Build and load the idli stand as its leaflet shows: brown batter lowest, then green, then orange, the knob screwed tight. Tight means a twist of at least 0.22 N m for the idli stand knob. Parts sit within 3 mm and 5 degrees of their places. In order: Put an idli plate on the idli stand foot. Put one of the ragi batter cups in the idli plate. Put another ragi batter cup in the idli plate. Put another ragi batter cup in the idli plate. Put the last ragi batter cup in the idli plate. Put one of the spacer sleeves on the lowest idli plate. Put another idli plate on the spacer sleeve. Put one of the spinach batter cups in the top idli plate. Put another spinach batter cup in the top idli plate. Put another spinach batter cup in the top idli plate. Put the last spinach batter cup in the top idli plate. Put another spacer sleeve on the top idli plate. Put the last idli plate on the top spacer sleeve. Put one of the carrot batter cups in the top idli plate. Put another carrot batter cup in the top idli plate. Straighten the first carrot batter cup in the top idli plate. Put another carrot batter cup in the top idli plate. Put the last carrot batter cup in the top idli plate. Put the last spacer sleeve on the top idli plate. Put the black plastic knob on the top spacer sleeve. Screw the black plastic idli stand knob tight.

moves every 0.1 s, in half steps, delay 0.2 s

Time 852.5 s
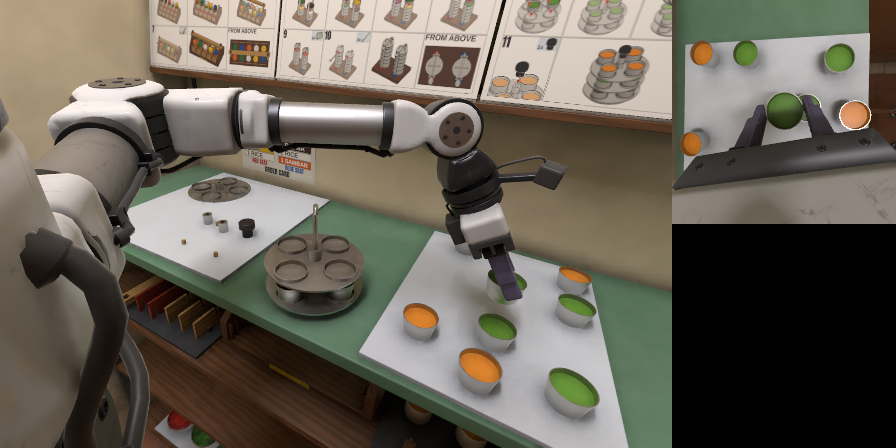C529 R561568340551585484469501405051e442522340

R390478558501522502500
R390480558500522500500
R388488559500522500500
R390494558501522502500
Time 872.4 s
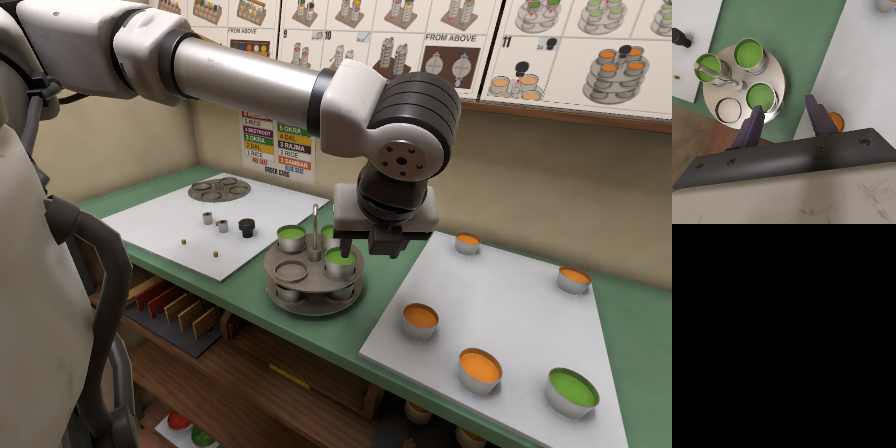C529 R517563344499585553600500501058e428500329

R590510440500542500500
R590512440499540498500
R592512439499540498500
R592512439499542498500
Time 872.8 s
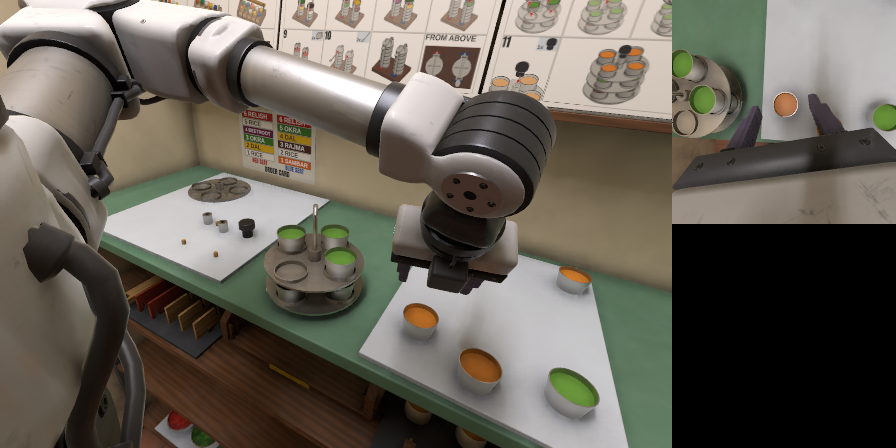C529 R537564331516585551595501470066e444500337

R590516440500542500500
R591518441500540500500
R585520444498538501500
R576524447499534498500
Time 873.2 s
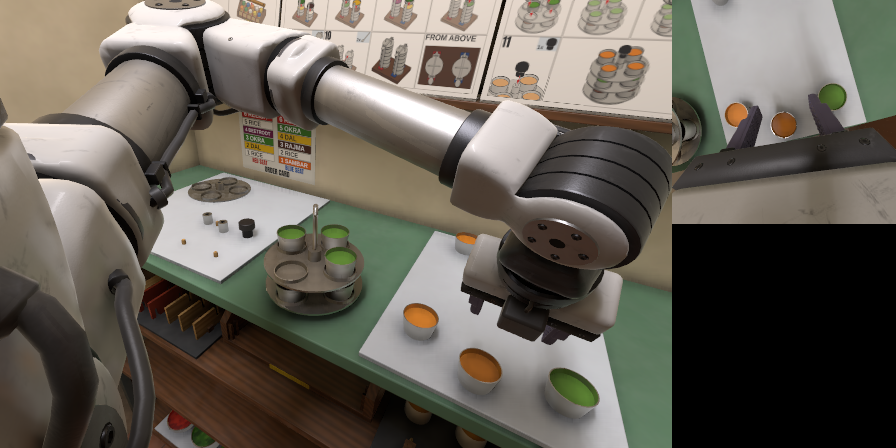C529 R557568318530585544582501442066e463503341

R552528464499524498500
R529528482499514498500
R512518493
hold
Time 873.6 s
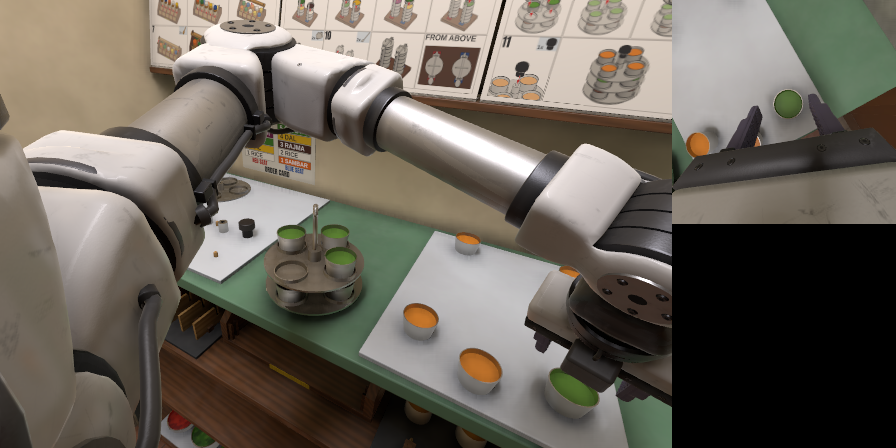C529 R571573309539585536567500426066e478507343

R500500500500500500500
hold
hold
R502510510
R504522516
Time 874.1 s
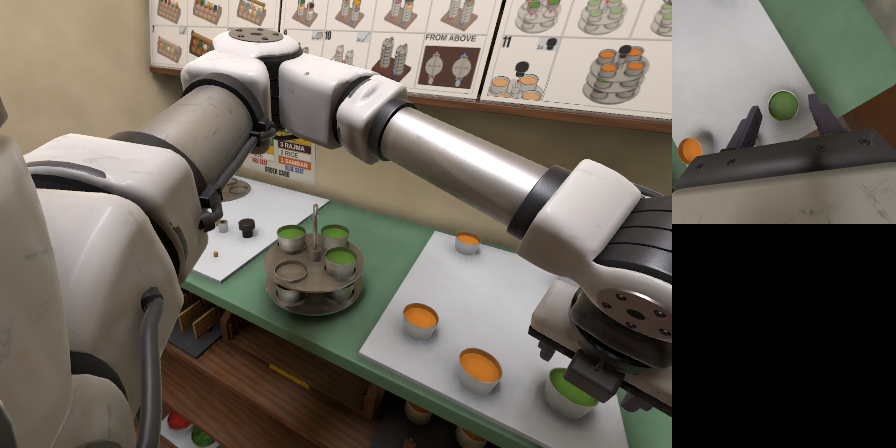C529 R572575308540585535566500425066e480508343

R505532511
R501536502
R499526498
R500514500
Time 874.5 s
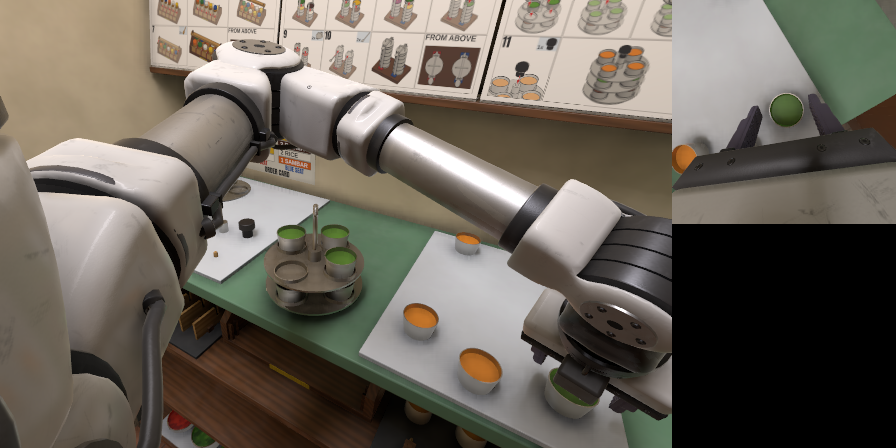C529 R573581310540585535566500425066e480512344

hold
hold
R500500500500500500474
hold
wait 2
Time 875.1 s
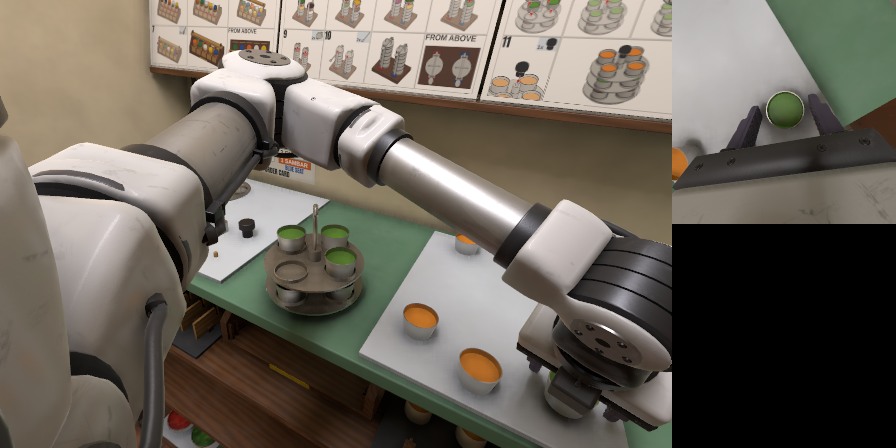C529 R573583310540585535566500425066e481513344

hold
hold
hold
hold
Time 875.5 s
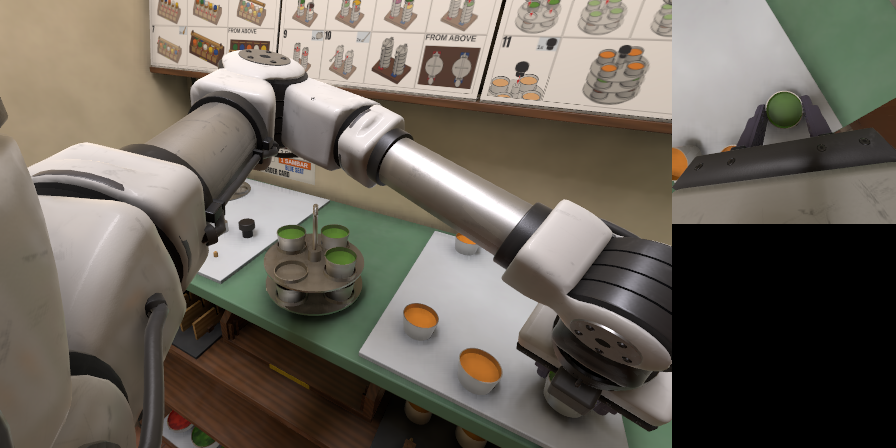C529 R573583310540585535566500425048e481513344

R498480501
R491460506500500500490
R471454518500502500500
R451460533500504500500e416470495
R429462548500506500500
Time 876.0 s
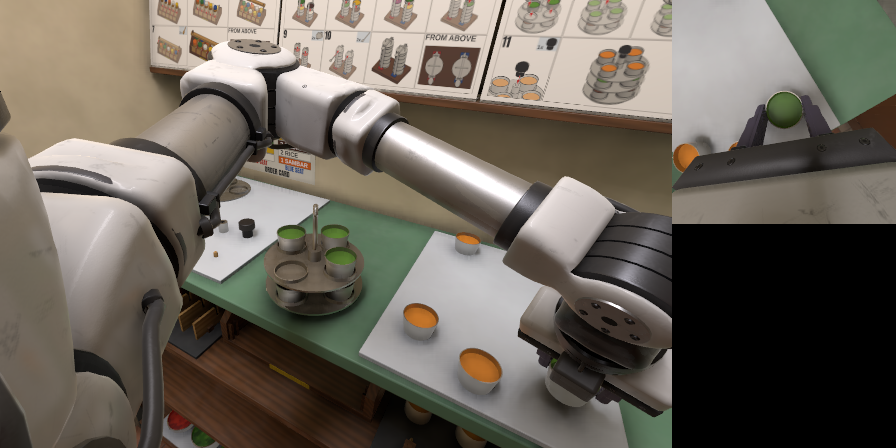C529 R570576312540585535566500425047e475509343

R413462557500508500500
R406466560500506500500
R404468561500506500500
R404470561501506502500
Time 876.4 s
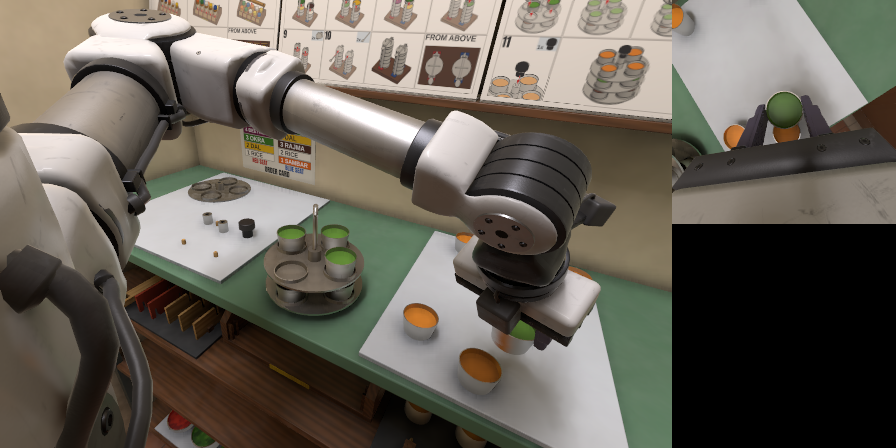C529 R555569322542585533562500422047e454506341

R400474558501504502500
R397476555500502500500
R396478551
R393480546
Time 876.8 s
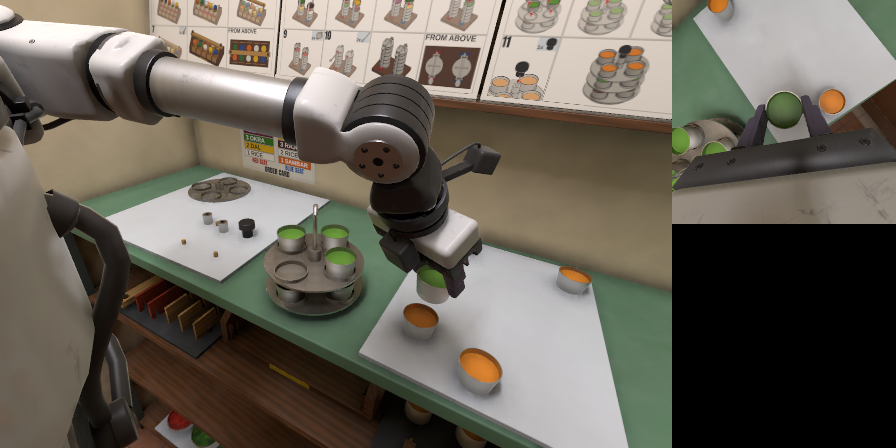C529 R533563334543585531559500420047e422507328

R389484541
R387490535501496502500
R388498533501494502500
R401510527500494500500
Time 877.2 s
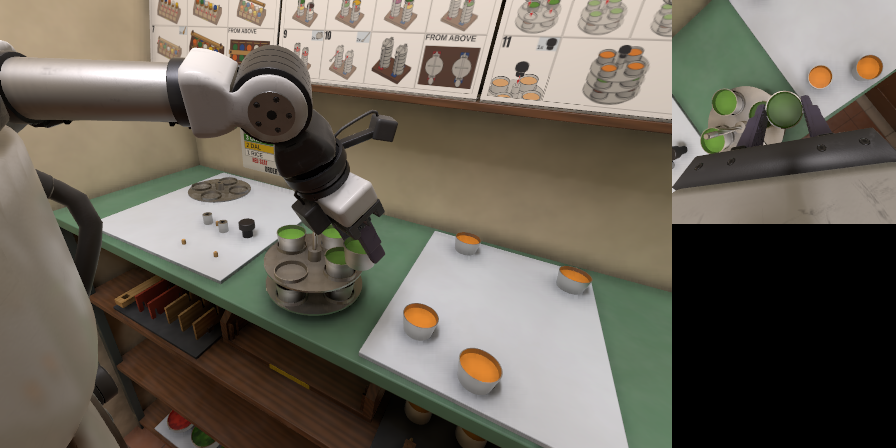C529 R509559344543585531560500420047e398513306

R420522522500494500500
R450532514
R473534509501498502500
R491522504
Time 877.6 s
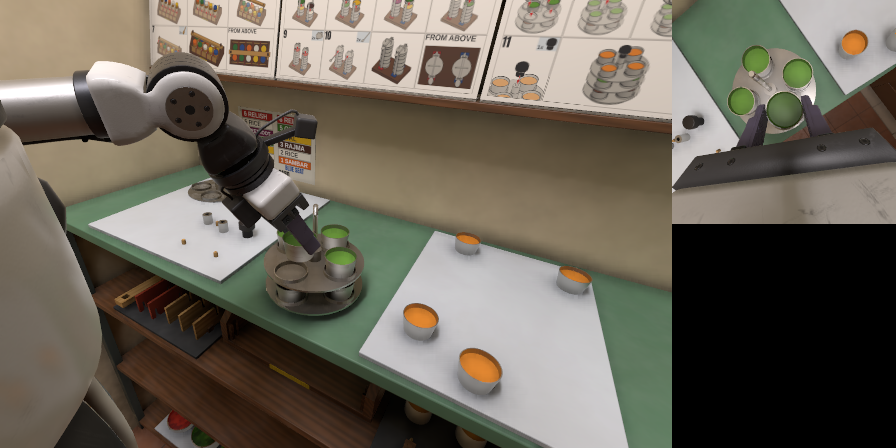C529 R488563349542585533563500422047e386522285

hold
R500500500
hold
hold
R500512500
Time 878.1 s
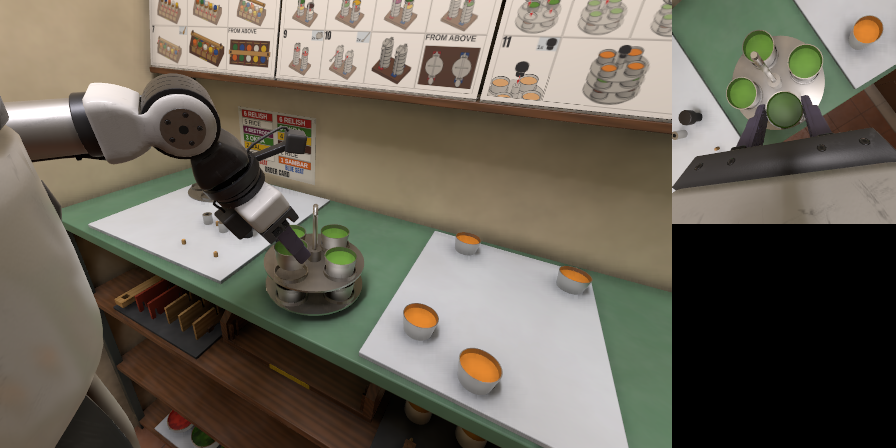C529 R487566350541585534563500423047e386524284

R499524498
R502520499
R502510499
hold
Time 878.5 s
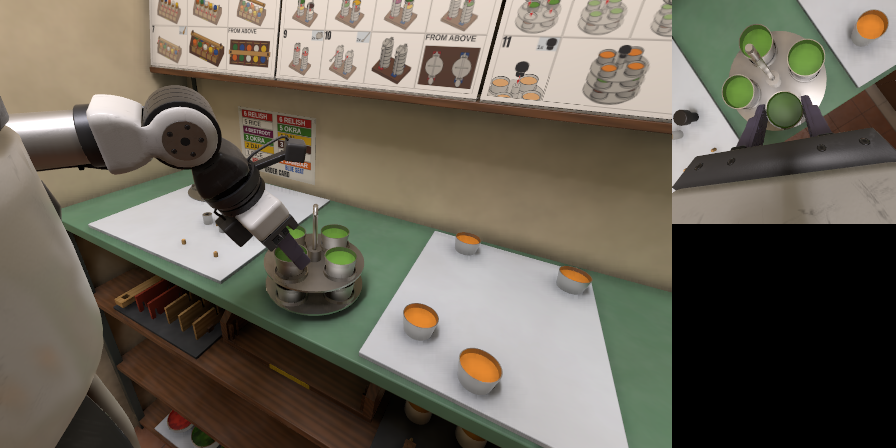C529 R487569350541585534563500423047e385525284

hold
hold
R500500500500500500510
hold
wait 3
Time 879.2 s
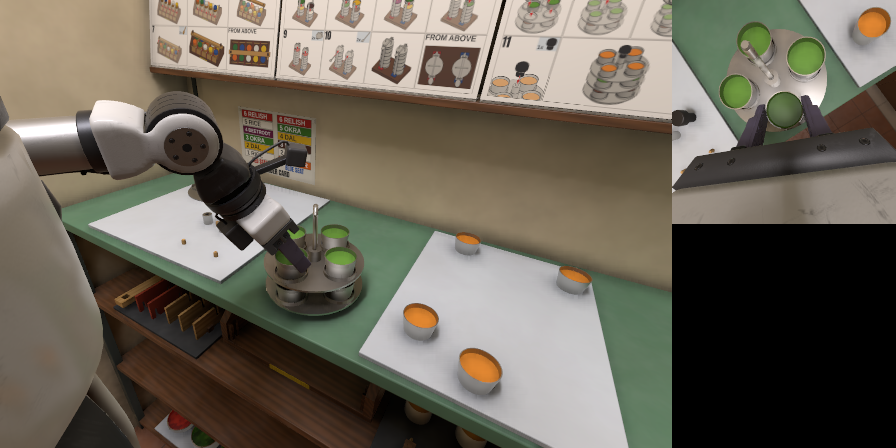C529 R487570350541585534563500423051e385525284

hold
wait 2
R498478501
R494460507500502500500
R478466526500508500500
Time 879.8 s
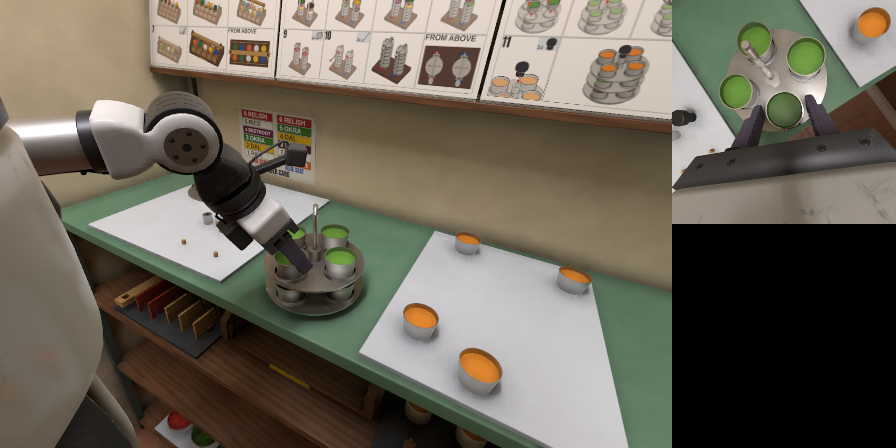C529 R487568350541585534563500423057e385525284

R461482546500518500500
R445496566500524500500
R436506576500528500479
R433512579500530500500
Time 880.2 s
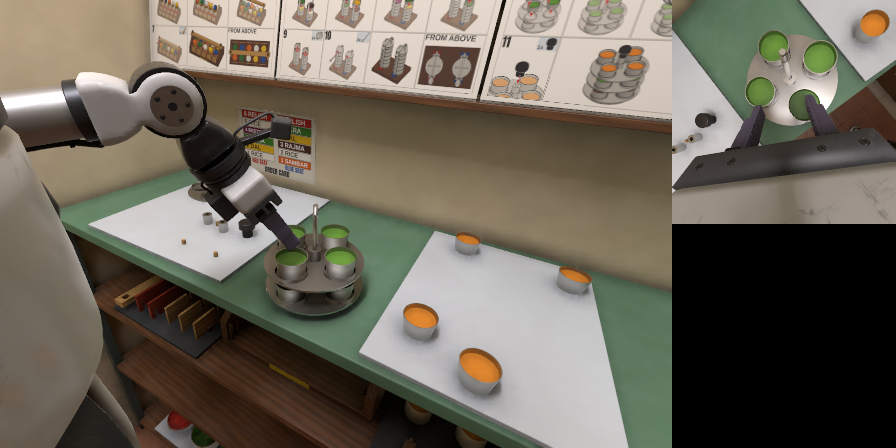C529 R481563357544585530556500417057e385525283

R433514579500530500500
R433516579500530500500
R434520581501530502500
R433522579501530502500
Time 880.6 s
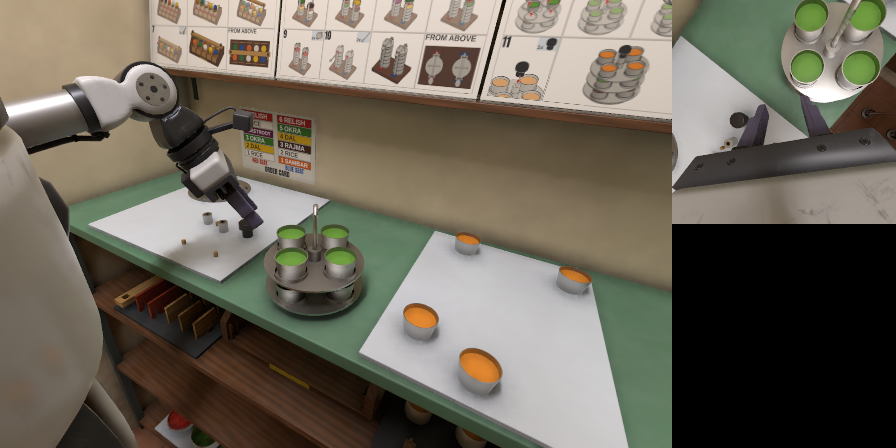C529 R464566376551585517533499406036e388533291

R433524579501528502500
R436526576503528501500
R442530569503526501500
R459534549501516502500
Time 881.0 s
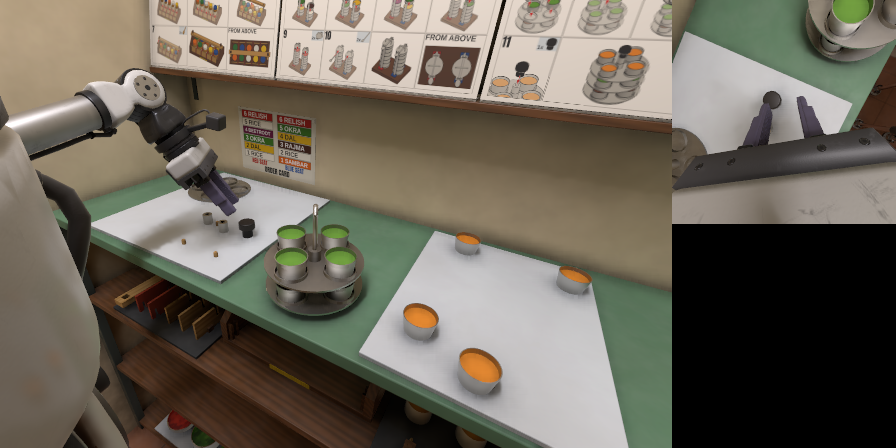C529 R449571393553584506511500401036e395536304

R478534526501508502500
R491520510501504502500
R497506503
hold
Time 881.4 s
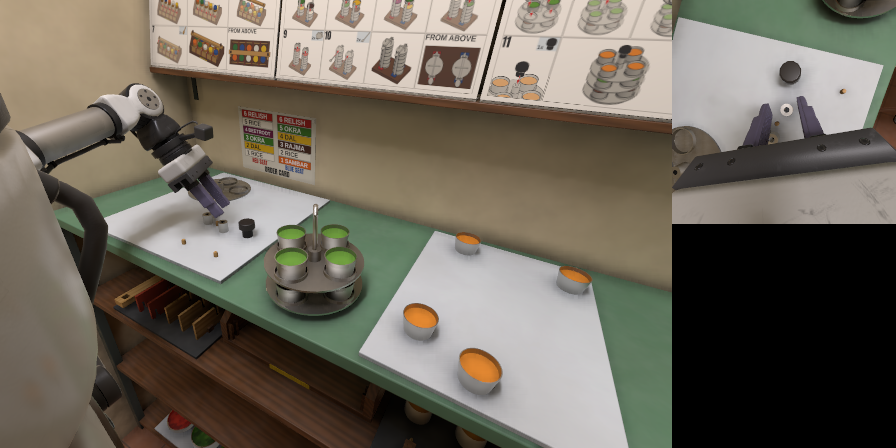C529 R443577400554584501502500400036e400537311

hold
hold
R502516499500500500496
R504532498
R504538498
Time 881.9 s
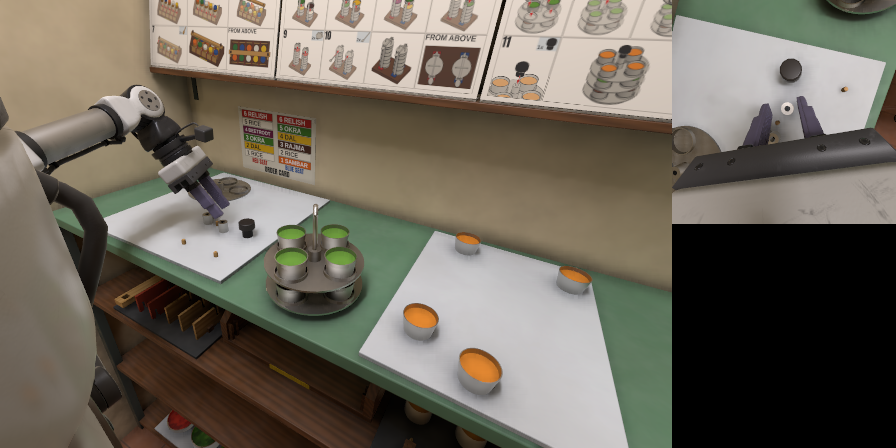C529 R443578400553585501502500400036e400537311

R502532499
R500522500
R500512500
hold
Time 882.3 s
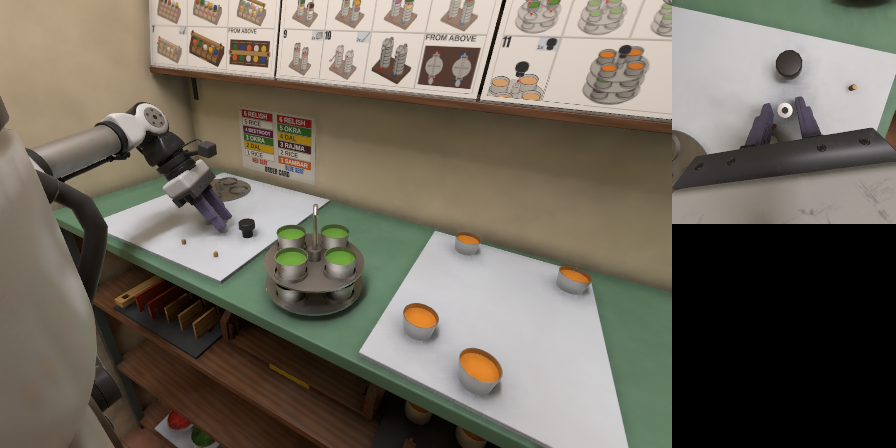C529 R444585400553585501502500400032e400541310

hold
R500500500500500500477
hold
hold
hold
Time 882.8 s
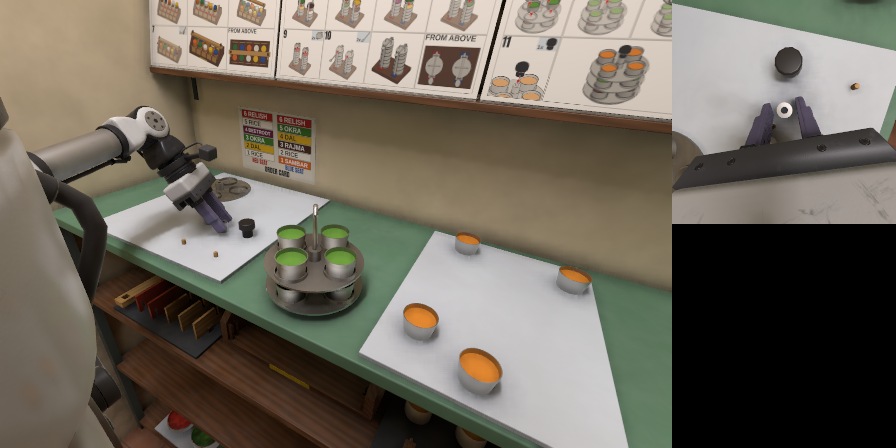C529 R444586400553585501502500400032e400542310

hold
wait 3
R499476498
R503452497500498500500
R518442486500490500500
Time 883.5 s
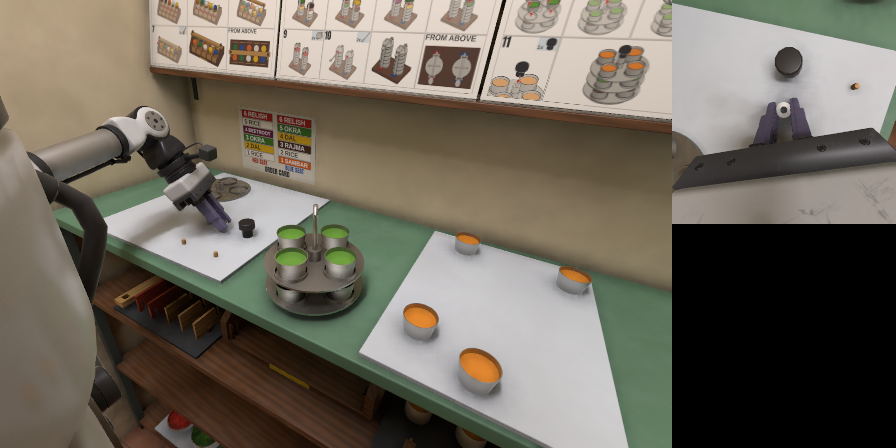C529 R444586400553585501502500400018e400541310

R536444472500482500500
R551444460500476500500
R560444452500470500500
R567448447500468500500
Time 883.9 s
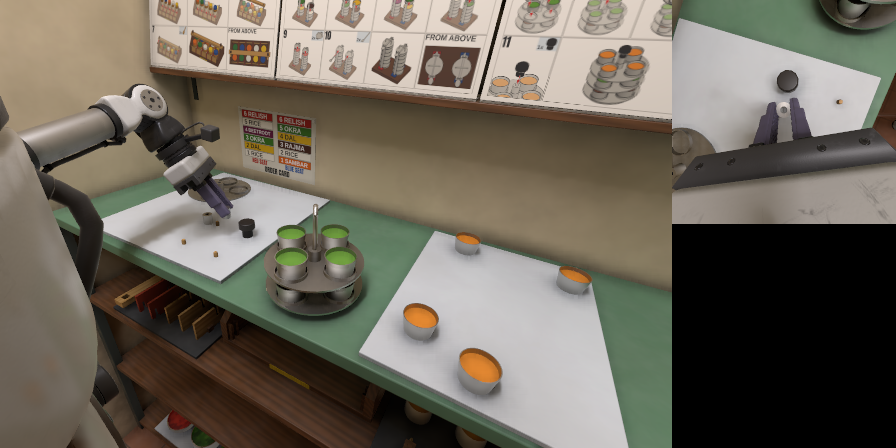C529 R449573396552585506512500401018e396536304

R569450446499468498500
R569452446499468498500
R569452446499466498500
R569454446499466498500
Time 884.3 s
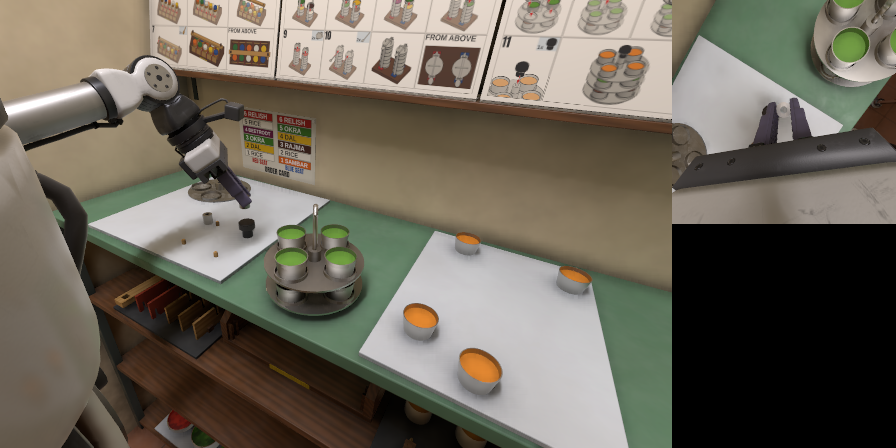C529 R464562384549585519536500407018e390529296

R569456446499466498500
R569458446500466500500
R569458446500466500500
R567464447499468498500
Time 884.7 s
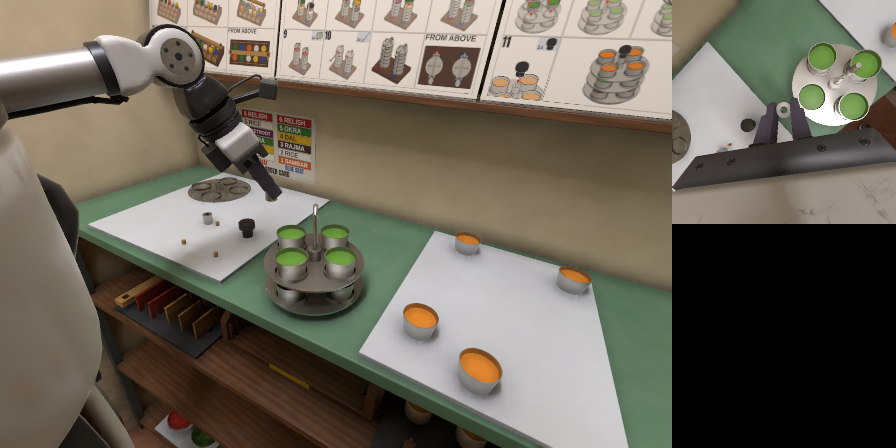C529 R479552373543585531559500419018e390515293

R560474452499472498500
R543492467499480498500
R525508481500488500500
R510510492498494501500
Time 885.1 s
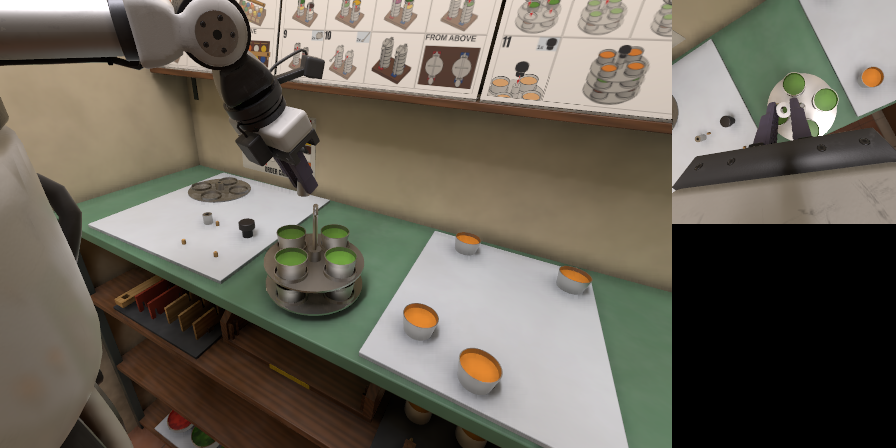C529 R492546363535585540574500433018e393504294

R503506497
hold
hold
hold
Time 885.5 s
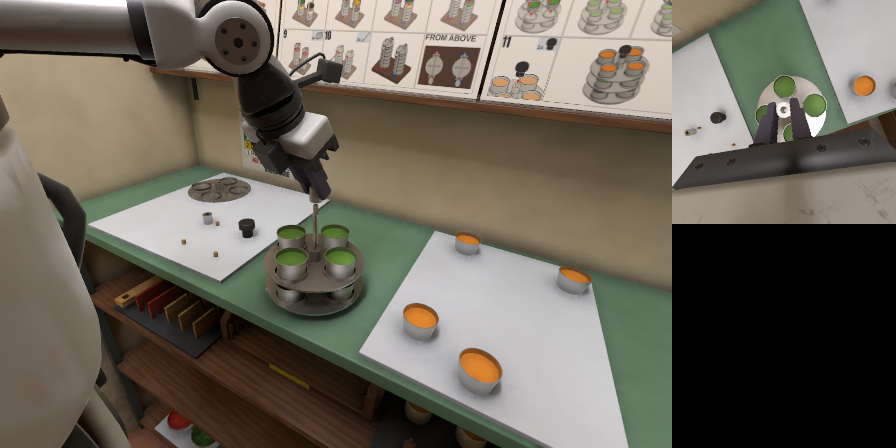C529 R495547360533585541578500437018e395501296

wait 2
R500502500
R500506500
R500510500
R500510500
R500508500
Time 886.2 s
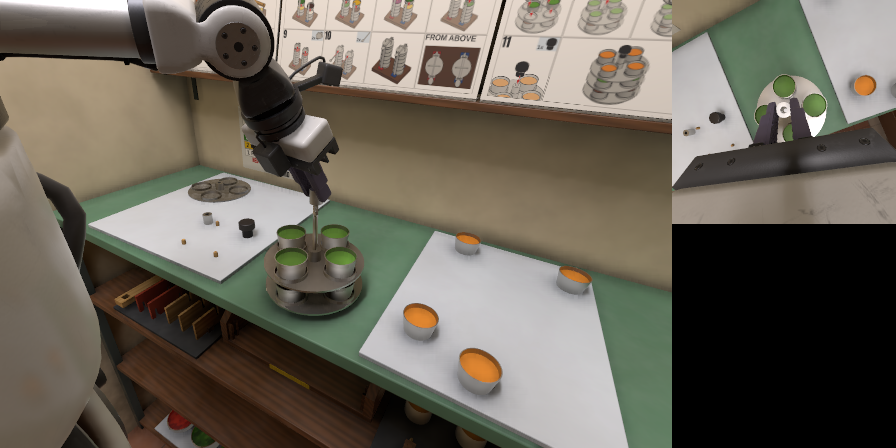C529 R495548360533585541578500437018e395501296

R500508500
R500508500
hold
hold
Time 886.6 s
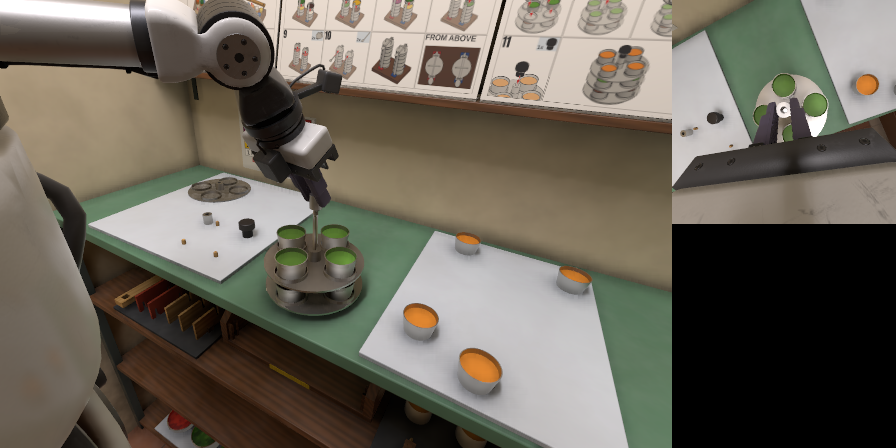C529 R495550360533585541578500437018e395502296

hold
R500516500
R500532500
R500540500
R499544498
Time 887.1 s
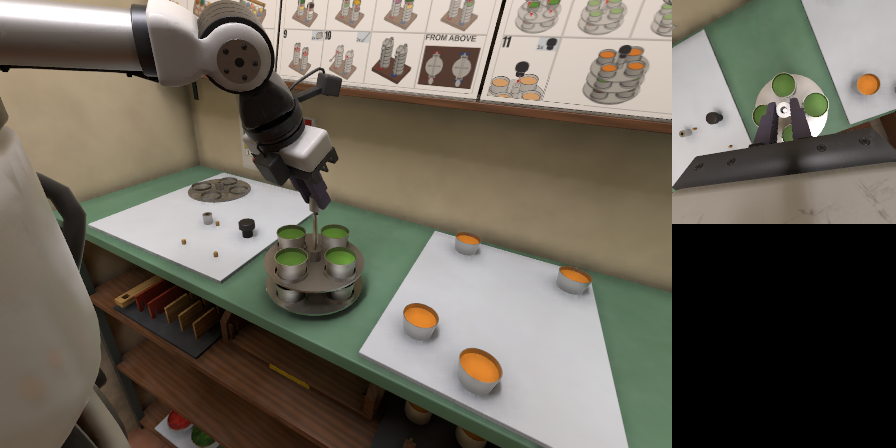C529 R495552360533585541578500437018e395502296

R500546500
R500546500500498500500
R500540500
R502530499
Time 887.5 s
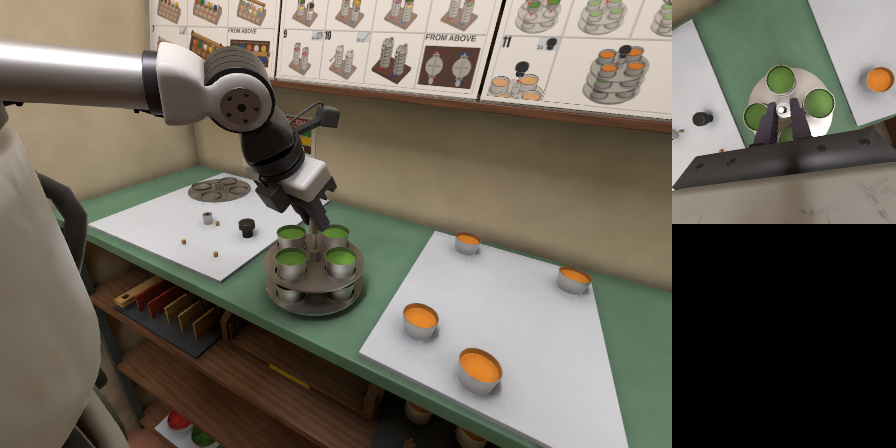C529 R495563360533585541578500437018e394507298

R500518500
R500512500
hold
R500504500500500500500
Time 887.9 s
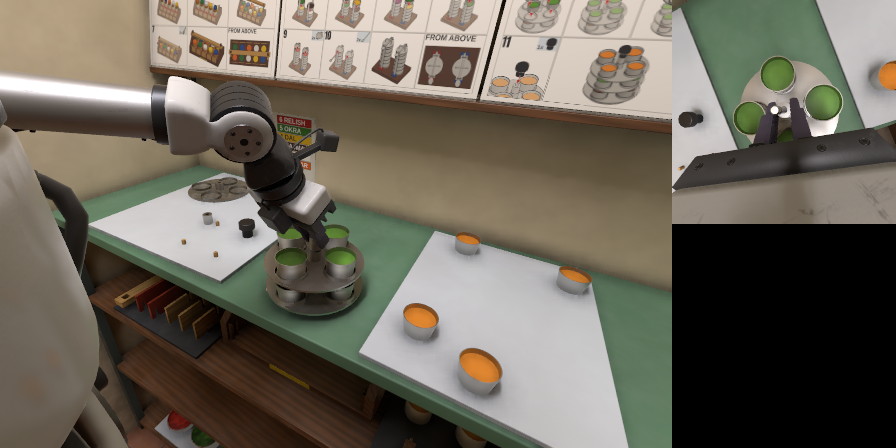C529 R495568360533585541578500438018e394509299

hold
hold
R500500500500500500500
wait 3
R500500500500500500511
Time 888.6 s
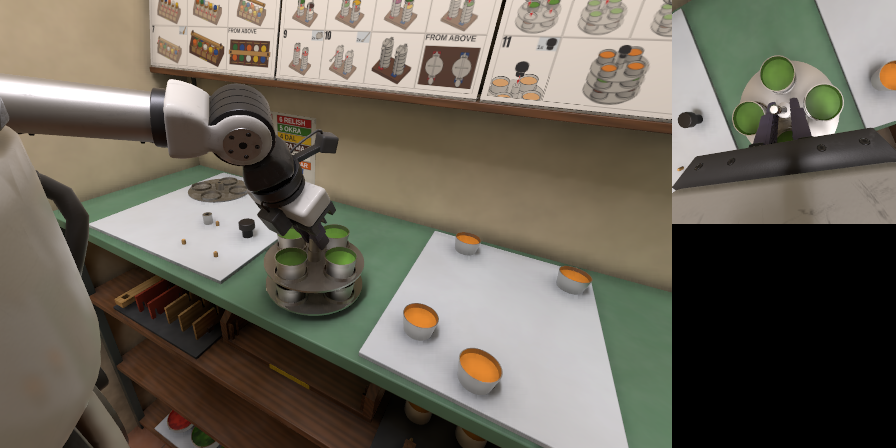C529 R495568360533585542578500438018e394510298

hold
hold
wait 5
R491484489
R478468479
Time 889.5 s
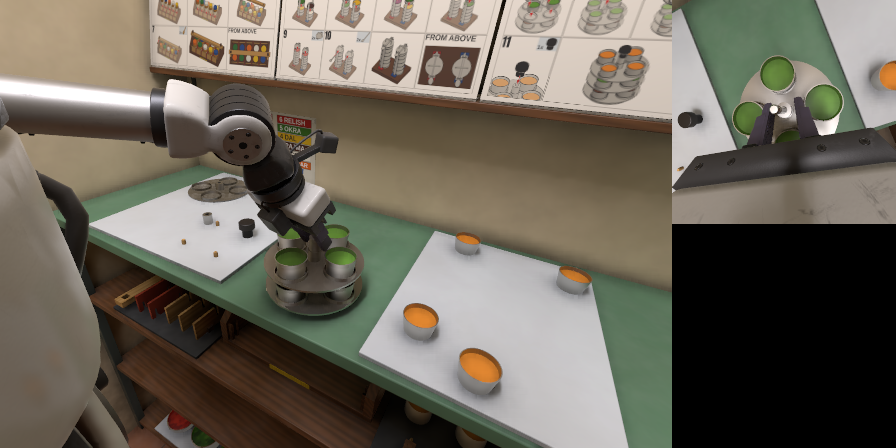C529 R495568360533585542578500438029e394510298

R466466481
R457474494498498501500
R443486525498494501500
R431496558500490500500
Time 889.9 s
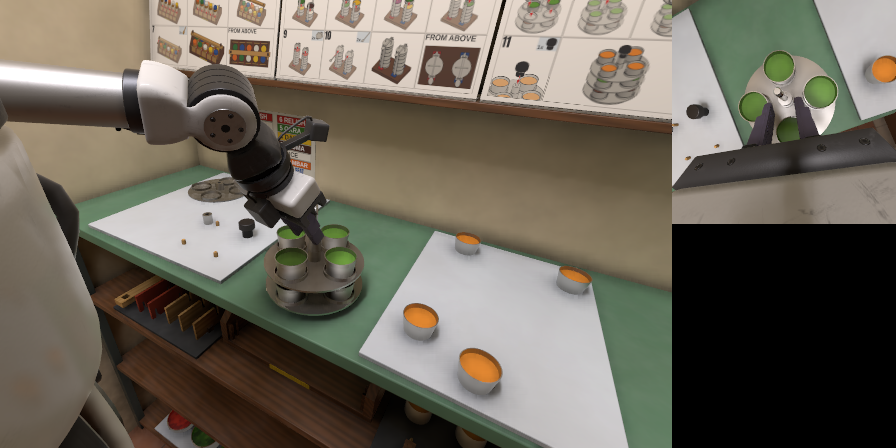C529 R491563357533584542578500438029e391508292

R427504581500486500500
R429508596500484500507
R431510601500484500500
R433510605500484500500
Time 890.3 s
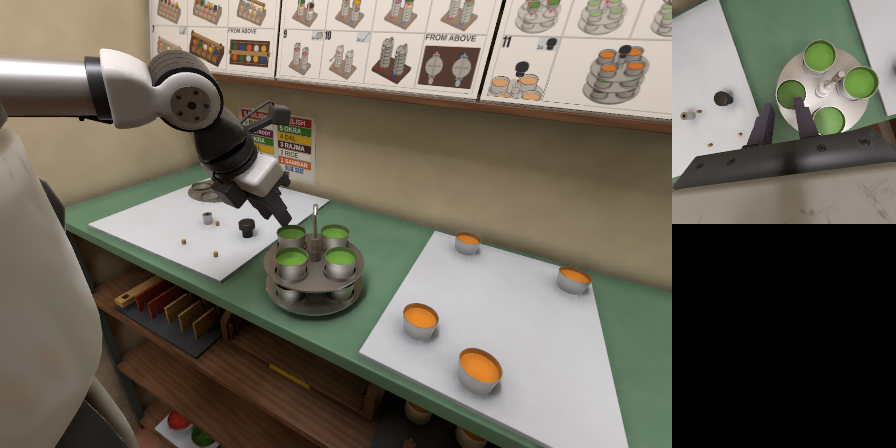C529 R476561367530585544583500444029e388510286

R435510606500484500500
R438512607503484501500
R438512607503482501500
R438512607500482500500
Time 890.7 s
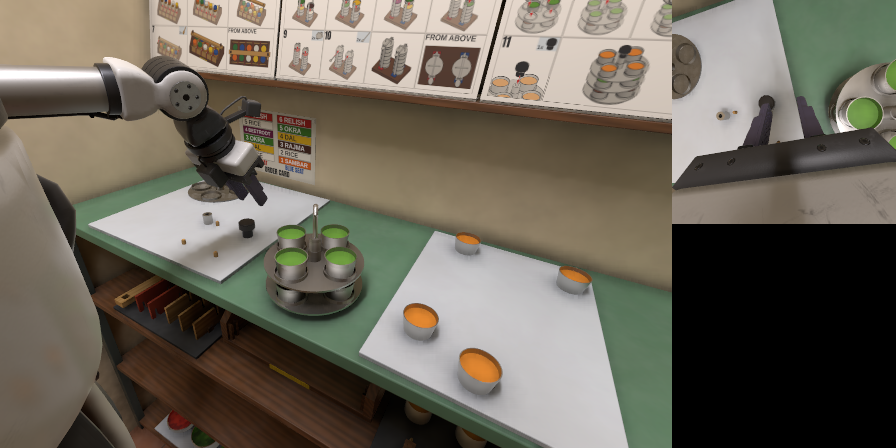C529 R461564390525585546589499454036e390513293

R441512608500484500500
R441512608503484501500
R441512608503482501500
R441514608501482502500
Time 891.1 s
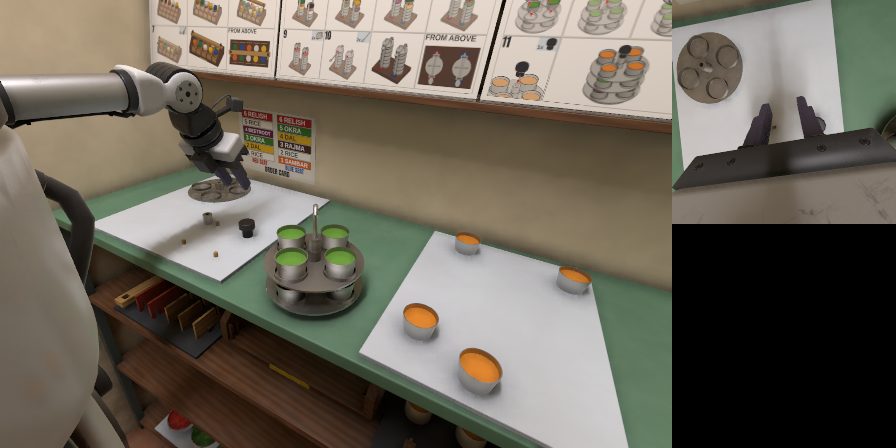C529 R446567416518585549594499466036e398518307

R441518610501484502500
R442520608503484501500
R449520597503484501500
R456520583501486502500
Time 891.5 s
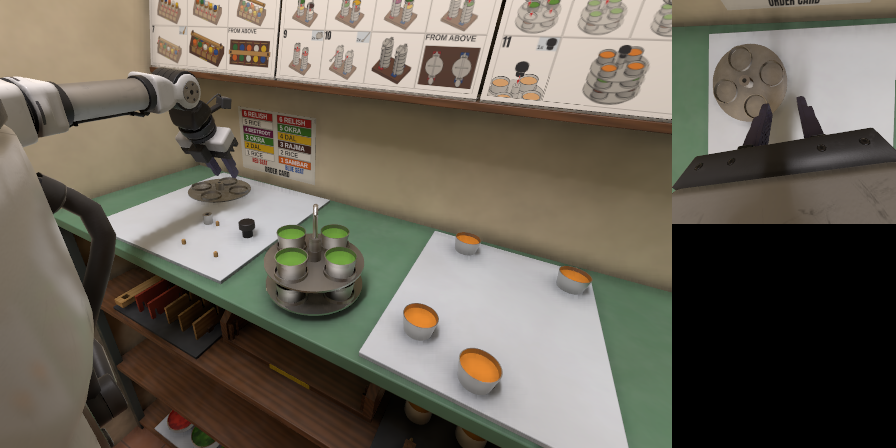C529 R432570440512585551598499478036e412523323

R470524560501490502500
R485526537
R492518518503496501500
hold
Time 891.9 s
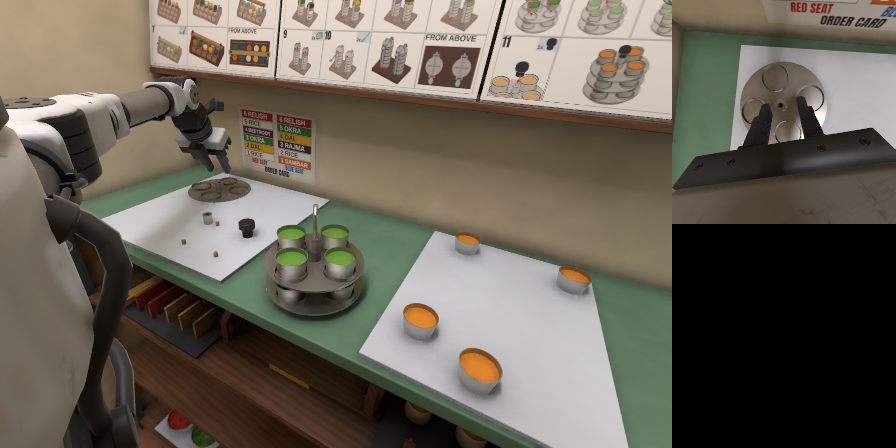C529 R424575455508585552599499486036e428528335

R501500502
R501500502
hold
hold
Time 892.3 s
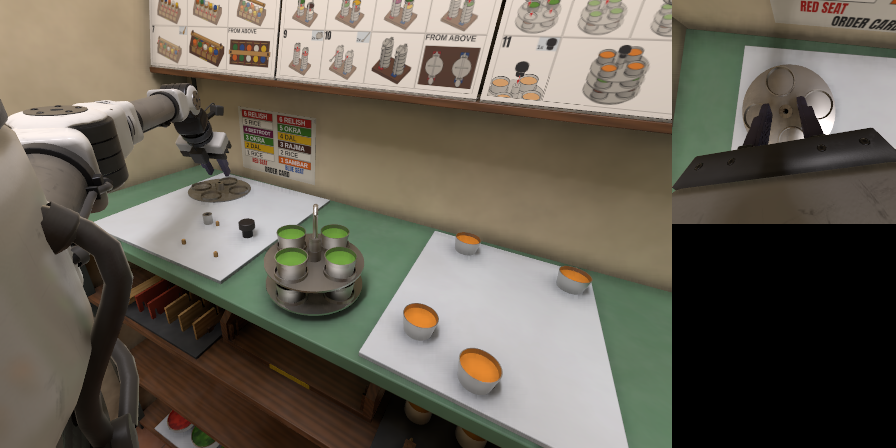C529 R423577456507585553599500488036e429528335

hold
R499518498500500500494
R497534499
R496540500
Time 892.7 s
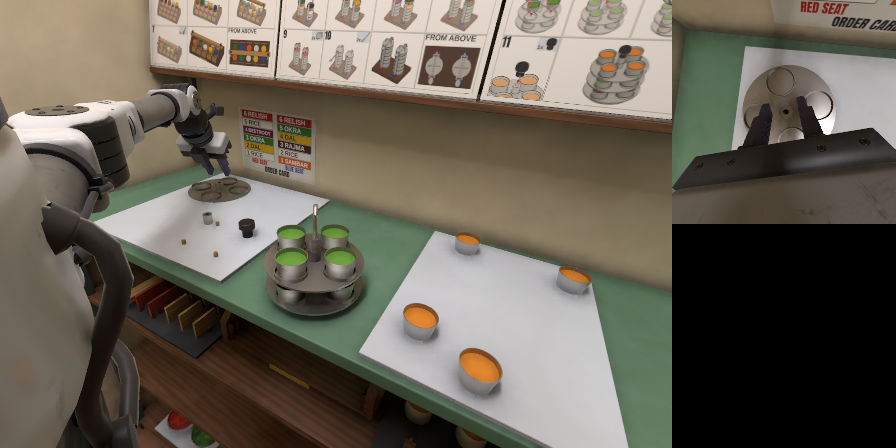C529 R423578456507585553599500488036e429529335

R498534501
R500522500
R502512499
hold
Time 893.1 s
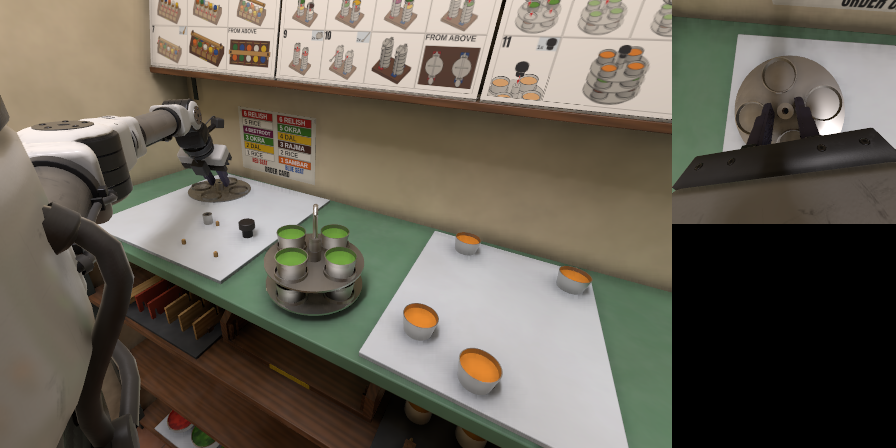C529 R423585456507585553599500488030e430532335

hold
hold
R500500500500500500480
hold
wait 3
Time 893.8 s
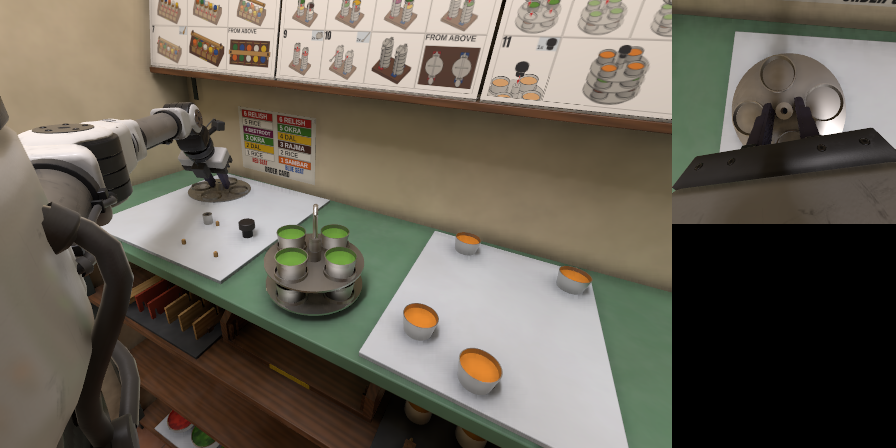C529 R423586456507585553599500488027e429533335

hold
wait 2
R503478497
R509454490500502500500
R522444469500506500500
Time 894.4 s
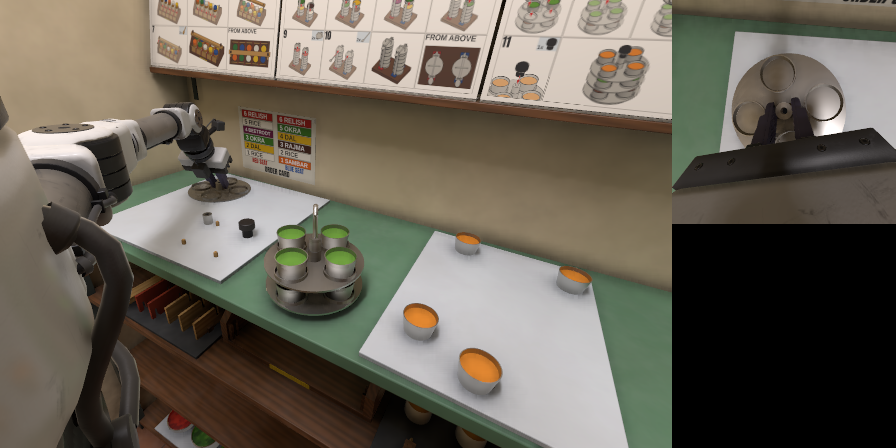C529 R423585456507585553599500488022e429532335

R539448443500510500500
R554450422500514500500
R567448410499516498500
R571450404499516498500
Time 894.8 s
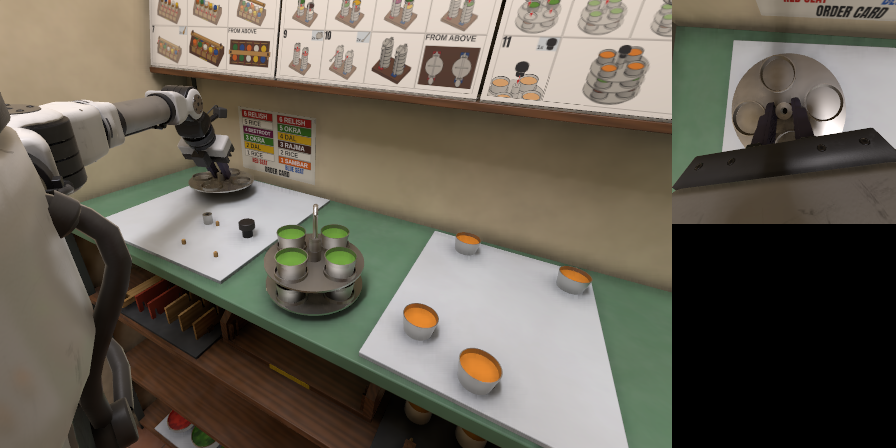C529 R429574447509585553598501483022e413524325

R572452401499516498500
R572454401499518498500
R575454403498518501500
R575456403498518501500
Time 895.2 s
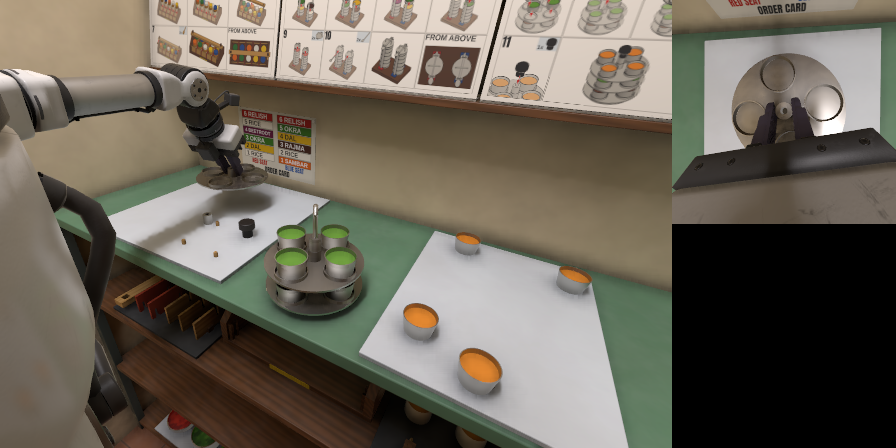C529 R445564427515584551596500471022e401516311

R574458401499518498500
R574458401499516498500
R574458401500516500500
R574460401500518500500
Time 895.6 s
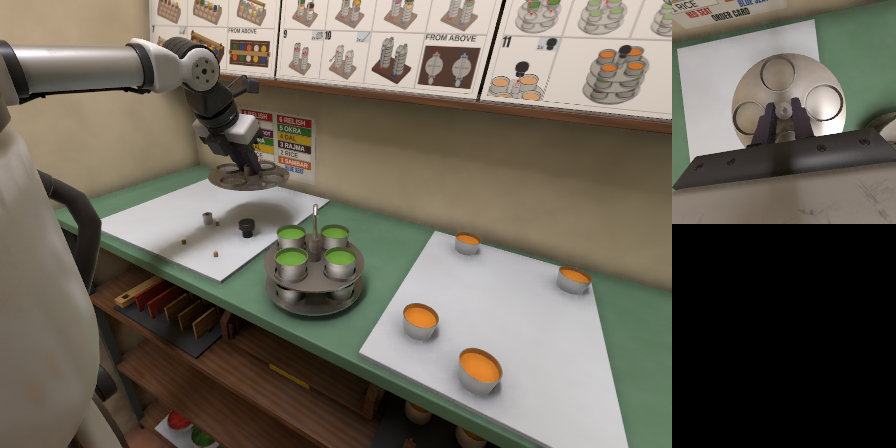C529 R461555405522585549591500459022e396508302

R574464401499518498500
R576468400499518498500
R576472400500518500500
R573482403500516500500
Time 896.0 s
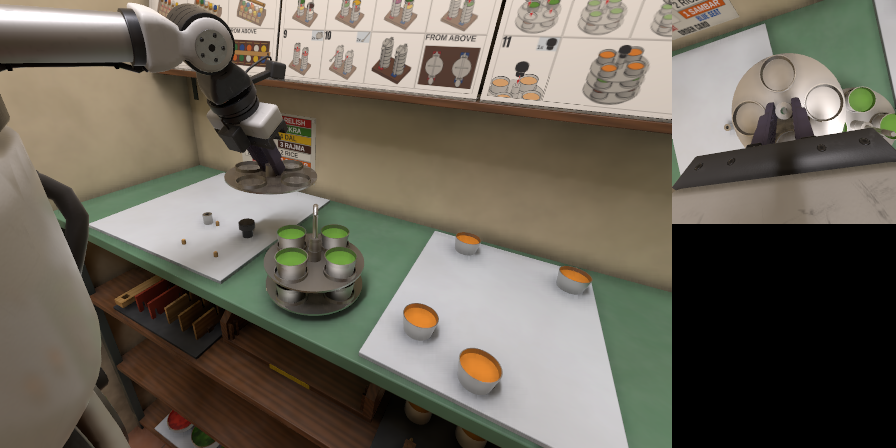C529 R477547384527585546586500448022e395502295

R568492412500514500500
R550504437499512498500
R532514461499508498500
R516512481
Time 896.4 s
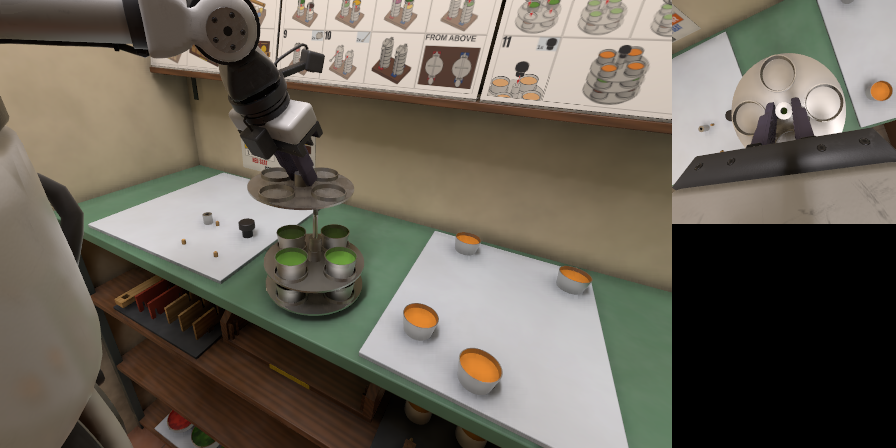C529 R492545364532585543579501439022e395499294

R508504493
R502500499
hold
hold
